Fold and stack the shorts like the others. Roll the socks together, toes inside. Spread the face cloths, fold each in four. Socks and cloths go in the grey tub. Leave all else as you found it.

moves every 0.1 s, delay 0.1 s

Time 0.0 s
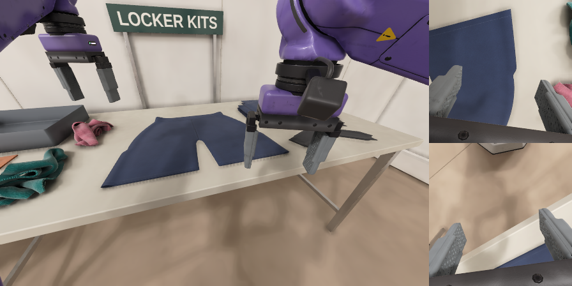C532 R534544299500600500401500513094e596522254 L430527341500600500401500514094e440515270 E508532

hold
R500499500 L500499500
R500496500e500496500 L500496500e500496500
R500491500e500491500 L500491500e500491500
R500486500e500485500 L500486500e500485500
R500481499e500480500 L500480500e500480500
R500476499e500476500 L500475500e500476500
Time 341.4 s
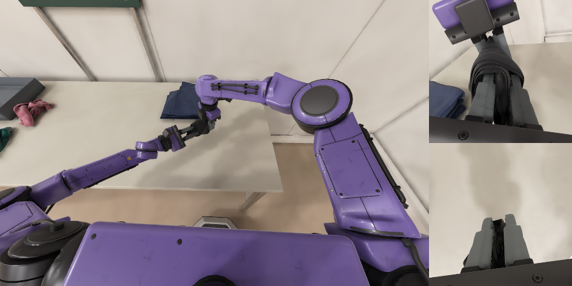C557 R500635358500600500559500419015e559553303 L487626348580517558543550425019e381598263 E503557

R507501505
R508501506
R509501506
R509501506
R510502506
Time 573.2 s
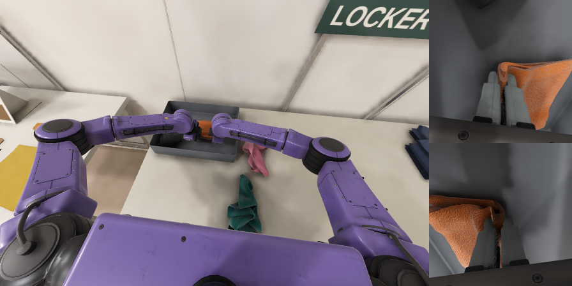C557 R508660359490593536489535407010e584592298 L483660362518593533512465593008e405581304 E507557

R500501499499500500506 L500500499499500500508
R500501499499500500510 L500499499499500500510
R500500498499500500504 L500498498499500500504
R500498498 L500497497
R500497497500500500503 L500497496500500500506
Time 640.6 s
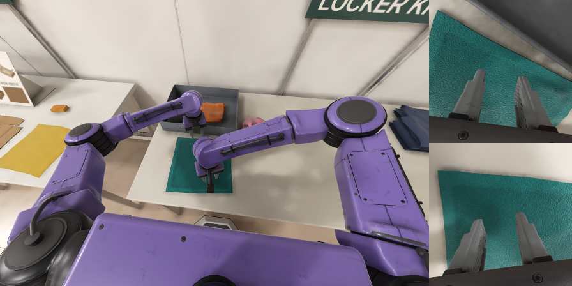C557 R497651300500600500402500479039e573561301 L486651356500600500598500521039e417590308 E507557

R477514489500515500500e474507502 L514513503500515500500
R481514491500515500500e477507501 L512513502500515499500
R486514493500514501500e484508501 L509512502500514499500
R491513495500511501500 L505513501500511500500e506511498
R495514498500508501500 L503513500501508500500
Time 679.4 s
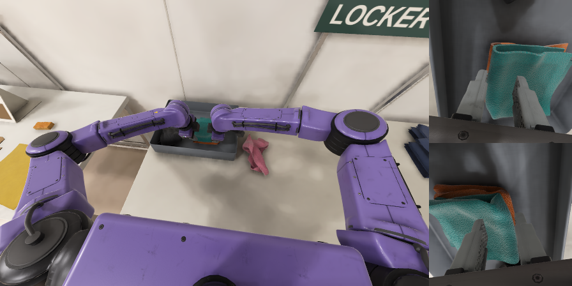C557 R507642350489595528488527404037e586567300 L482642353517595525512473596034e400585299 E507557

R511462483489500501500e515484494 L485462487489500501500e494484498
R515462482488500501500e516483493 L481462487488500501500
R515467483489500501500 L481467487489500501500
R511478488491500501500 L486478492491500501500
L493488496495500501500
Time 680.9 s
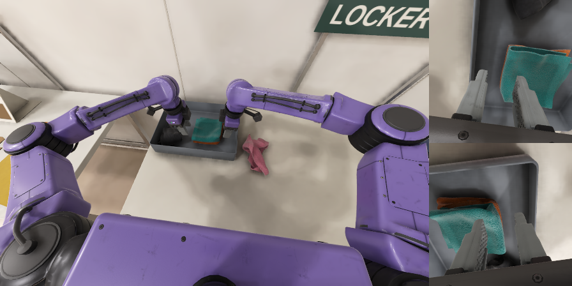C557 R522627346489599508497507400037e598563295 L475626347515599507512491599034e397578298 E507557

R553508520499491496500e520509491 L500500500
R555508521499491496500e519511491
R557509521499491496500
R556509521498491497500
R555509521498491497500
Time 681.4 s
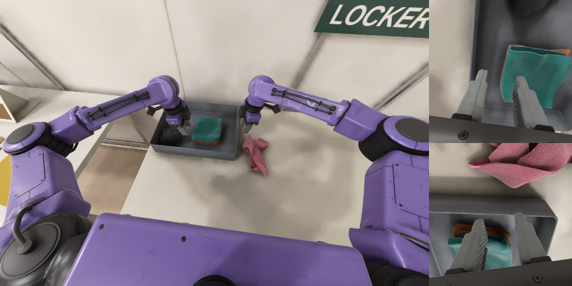C557 R544631355493600504511505401037e605567291 L475626347515599507512491599034e397578298 E507557

R552508519498491497500
R547507518499491496500e507508495
R541506515499491496500
R532505512499491496500
R525503509499491497500
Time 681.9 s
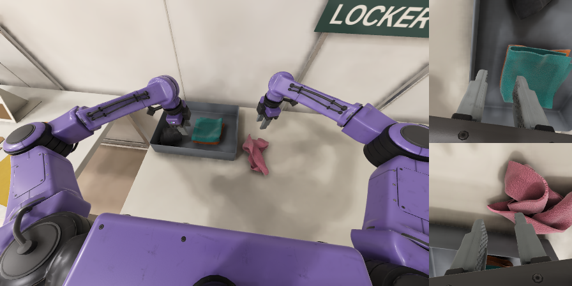C557 R565634363498600501525501403037e608569290 L475625347515599507512491599034e397578298 E507557

R515502506499493497500
hold
R502500501500499499500
hold
hold
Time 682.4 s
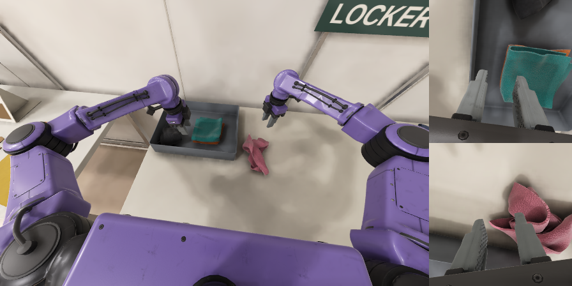C557 R569634364500600500531500405037e607570290 L475625347515599507512491599034e397578298 E507557

R498500500500495500500
R496501500500491501500
R494501500499487501500
R493502500499486501500
R493502501499485501500
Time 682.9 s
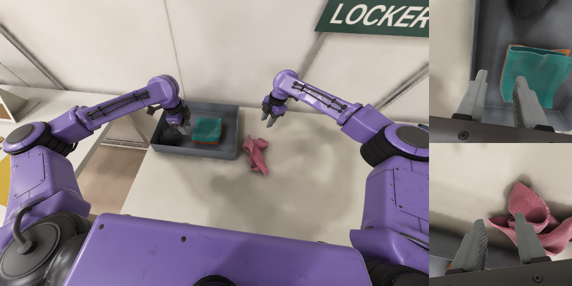C557 R567635364499600499542500409037e607570291 L475625347515599507512491599034e397578298 E507557

R492503501499486501500
R492504501499486501500e494507503 Le500499500
R491504500499486501500e494507504
R491505500499485501500e495508502
R491505500499485500500
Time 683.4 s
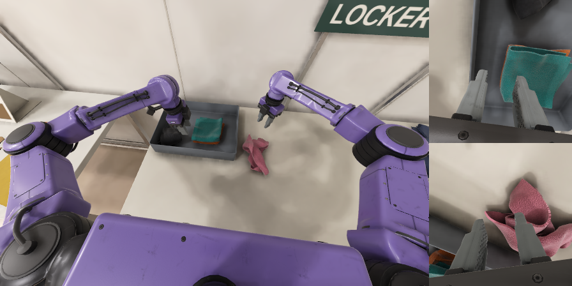C557 R563637365498600497562499421037e604573292 L475626347515599507512491599034e397578298 E507557

R491506500499485500500
R491507501500486500500
R491507501500486501500
R491508501499486501500
R490508501499486501500
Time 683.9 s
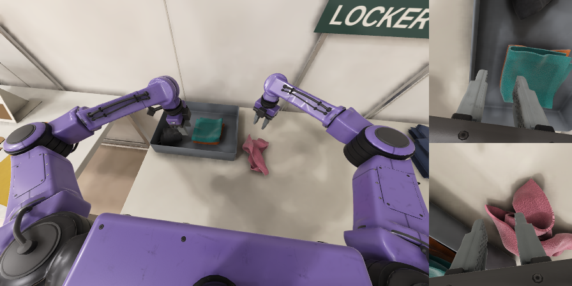C557 R560640365498600496575499434037e601576294 L475626347515599507512491599034e397578298 E507557

R490508500499486501497
R491508500499486501497
R492509500499485501500
R493510500499485501500e494510501
R494510501500485501500
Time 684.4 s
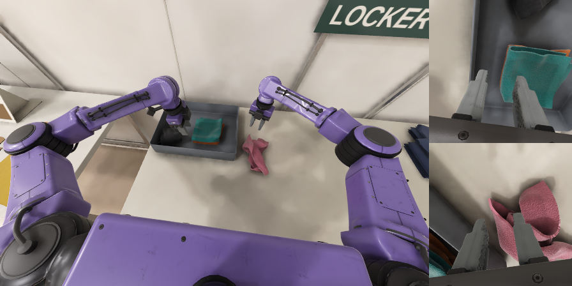C557 R556643365498600494587499451034e598578295 L475626347515599507512491599034e397578298 E507557

R494510500500486501500
R494510500499486501500
R495510500499486501500
R496510500499486501500
R497511500499486501500
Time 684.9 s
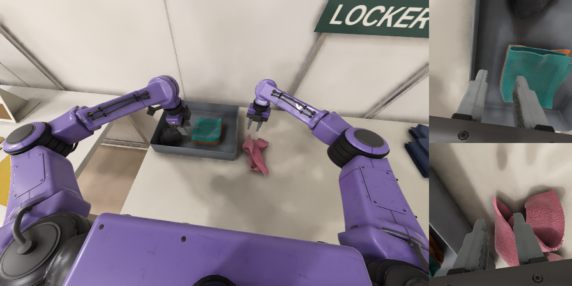C557 R554647365498600492595500470034e595581296 L475626347515599507512491599034e397578298 E507557

R498512499499488501500
R499515500500492500500
R499517500
R499521500e496513499
R500524499
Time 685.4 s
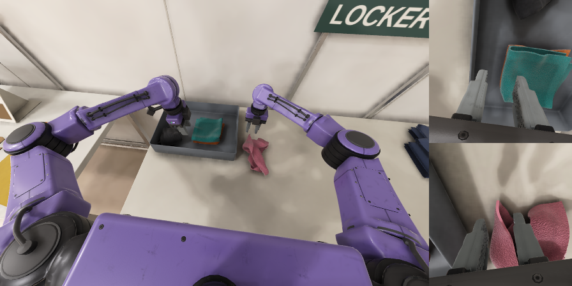C557 R554654365499600491598500481034e593584297 L475626347515599507512491599034e397578298 E507557

R500525499
R500524499
R500520500
R499516500
R499510500
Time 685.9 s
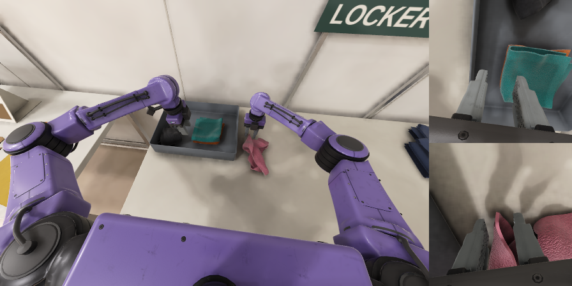C557 R553663365499600491598500481034e591589296 L475626347515599507512491599034e397578298 E507557

hold
hold
hold
R501500500500500500493
hold
R500500500
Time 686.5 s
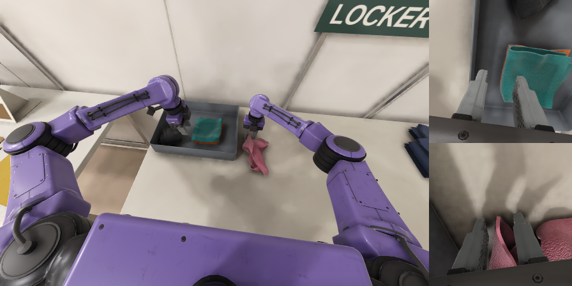C557 R553664365499600492598500481027e590589296 L475626347515599507512491599034e397578298 E507557

hold
R500499499500500500494
hold
R500499500500500500493
R500500500
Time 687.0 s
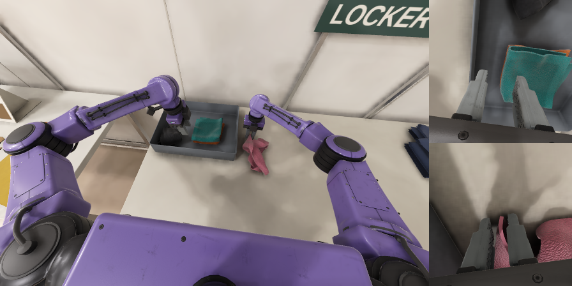C557 R553664365499600492598500481014e591589296 L475626347515599507512491599034e397578298 E507557

hold
hold
R500500500500500500493
R500500500500500500493
R500500500500500500495
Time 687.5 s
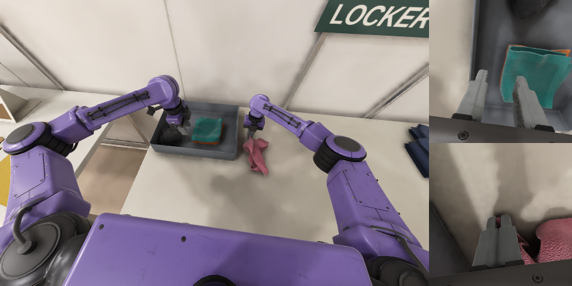C557 R553664365499600492598500481004e590589296 L475626347515599507512491599034e397578298 E507557

hold
hold
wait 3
R500495499
R501489498
R501482497
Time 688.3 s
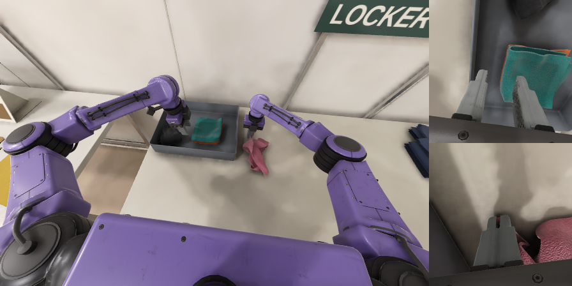C557 R553663365499600492598500481003e591588296 L475626347515599507512491599034e397578297 E507557

R502477496
R502474495e512491497
R502472494
R502471493500503500500
R503469491501506500500
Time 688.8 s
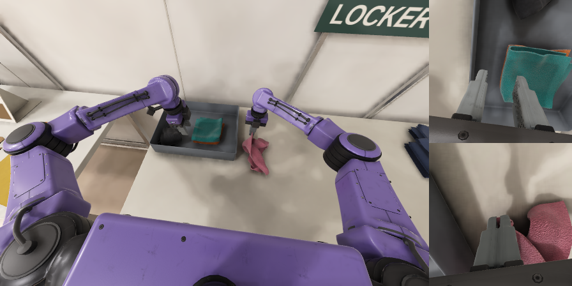C557 R554651362498600492598500479003e596584295 L475626347515599507512491599034e397578298 E507557

R503466488501510499500
R504463485502512499500
R504460481502514499500e523477490
R504458479502514499500e525478486
R504458478501514499500e522479487
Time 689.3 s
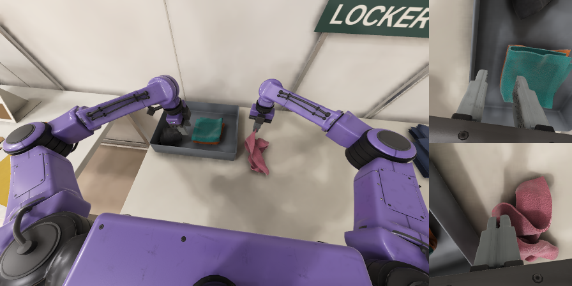C557 R556637357499600496594500465003e606575291 L475626347515599507512491599034e397578298 E507557

R504459478501514499500
R504462479501514499500
R504465480502515499500
R503471483502514499500
R502478486502514499500
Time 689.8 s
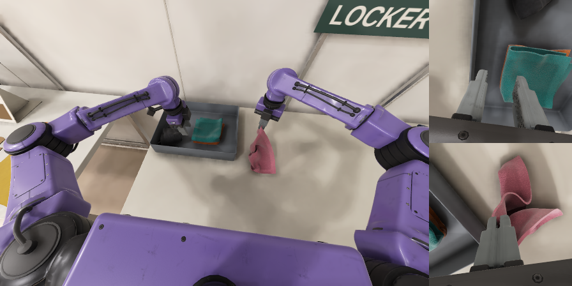C557 R557621348500600500584500445003e613567286 L475626347515599507512491599034e397578298 E507557

R501487492
R501493496500506500500
R500498499
hold
hold
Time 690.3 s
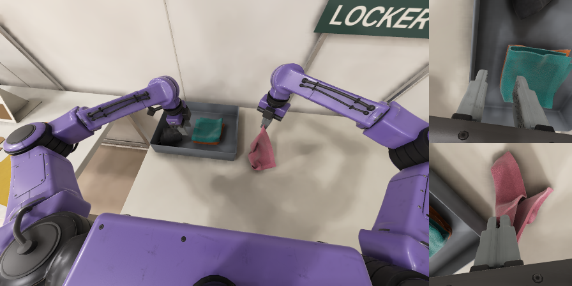C557 R558619346500600500580500440003e615564284 L475626347515599507512491599034e397578297 E507557

hold
hold
R499493497500505500500 L497498498499500496500
R499486494500509500500 L494497497498500492500
R498478490500513500500e503488495 L491494494497500488500
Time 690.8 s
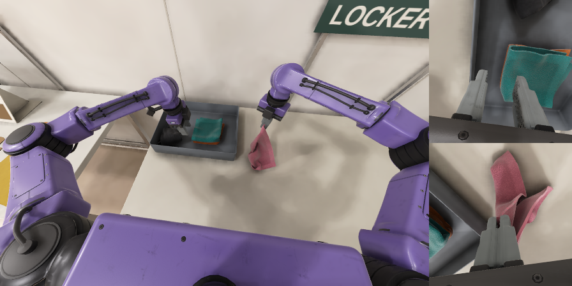C557 R557617345500600500577500437003e615563284 L474626347518598506512492599034e395578296 E507557

R497473487500514500500 L489493492496501487500
R496469485500515500500 L488491491496501487500
R497467484500515500500 L488492491496501487497
R497466483499515500500 L488491491496501487500
R496464483499514500500 L488491490496501487500
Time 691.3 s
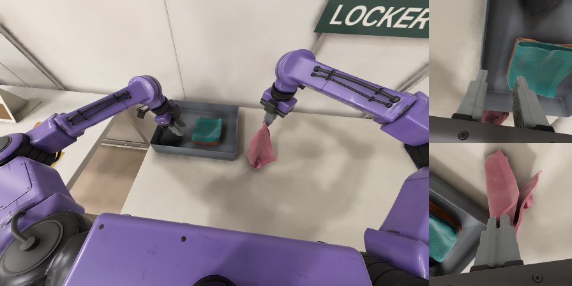C557 R556604339500600501561501421003e616555281 L469622343538593500512495599031e387578287 E507557

R495463482499514500500e499477491 L488491489496500487500
R494463482499514500500e499478491 L489492488496500487500
R495465482499515500500e499479490 L490493488496500487500
R495466483500515499500e498478490 L492494488496501487500
R495469484500515499500 L494496489496501487500
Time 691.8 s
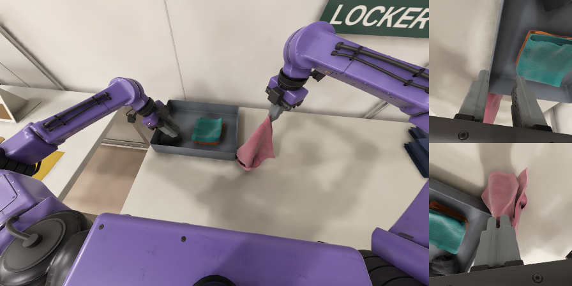C557 R554589332500600501544500410003e616545277 L465619338554584495512498599031e381577278 E507557

R494472485500514499500 L496498489496501487500
R492474486499514499500 L498499489497500486500
R491476486500514498500 L500499489497500486497
R488476487500514497500 L503499489498500486497
R486476487500514497500 L505500488498500487500
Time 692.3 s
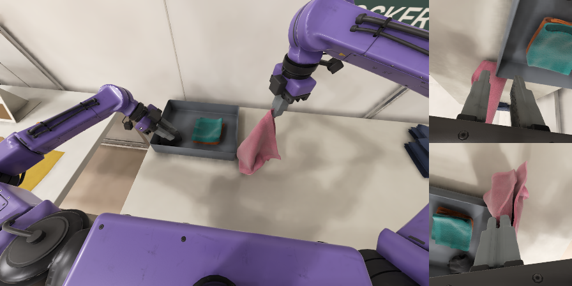C557 R550578326503600501525500403003e614536273 L465618334569572492512500599028e378577271 E507557

R483476487500514497500 L507500487498500487500
R482477488500514497500 L508501486498500487500
R481478488500514496500 L509500487498500486500
R481479488500514496500 L509500487498500486500
R481481489500514497500e478480496 L510499488499500486500
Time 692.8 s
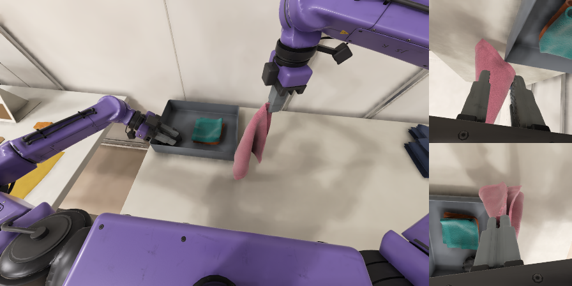C557 R543569321508600500506499400003e605525271 L469619328582557490512500599028e376576266 E507557

R481482490500514497500e479482497 L509500489498500487500
R483485492500514497500 L510500490498500487500
R485486493500514497500 L509500492498500487500
R487490495500514497500 L507500493499500486500
R490492496500514497500 L506500494499500487500
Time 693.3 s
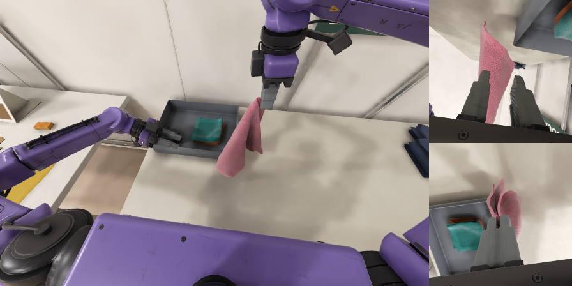C557 R537564318512599498488499401003e597518269 L472619325590542489512500599028e376577264 E507557

R494495497500510498500 L503500496499500491500
L502500498499500495500
L501500500
hold
R500500500
